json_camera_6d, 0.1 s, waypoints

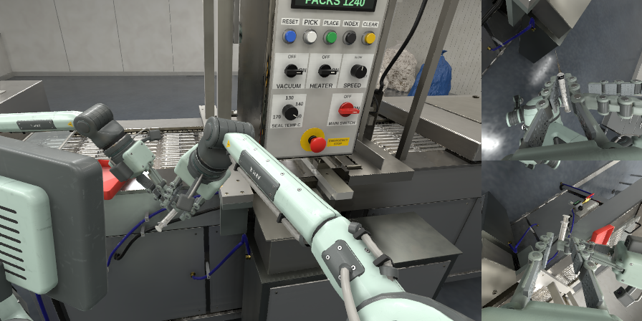R -131 95 609, -46 55 70, -76 -66 2, 34. L -158 101 667, 56 75 37, 74 -25 -62, 12. Camera 1446, 4 -89 -46
{"right": {"position": [-0.131, 0.095, 0.609], "rotation": [-0.467, 0.520, -0.715, -0.755, -0.655, 0.017], "gripper": 0.034}, "left": {"position": [-0.158, 0.101, 0.667], "rotation": [0.368, -0.617, 0.696, 0.744, -0.253, -0.618], "gripper": 0.012}}

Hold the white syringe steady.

{"right": {"position": [-0.157, 0.124, 0.639], "rotation": [-0.435, 0.519, -0.735, -0.776, -0.631, 0.014], "gripper": 0.034}, "left": {"position": [-0.157, 0.101, 0.667], "rotation": [0.369, -0.617, 0.695, 0.744, -0.252, -0.619], "gripper": 0.000}}
